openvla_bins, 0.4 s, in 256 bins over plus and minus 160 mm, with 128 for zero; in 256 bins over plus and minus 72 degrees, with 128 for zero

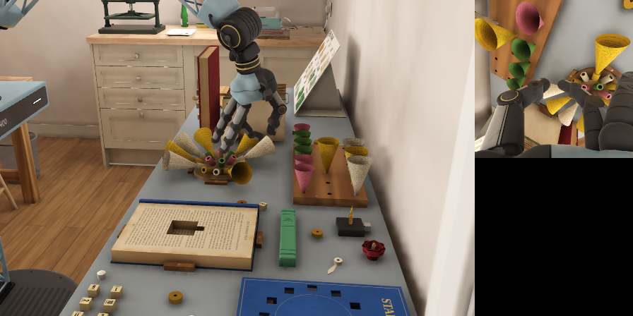R 70 -73 1278, 23 82 53, -92 37 -17, 14, tips 0 -20 176, 30 122 159, 0 17 178, -30 125 157. Base. Camera 1379, 0 -92 -38

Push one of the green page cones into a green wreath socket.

176 142 122 148 149 143 24 128 128 128 128 128 128 128 128 128 128 128 128 128 128 128
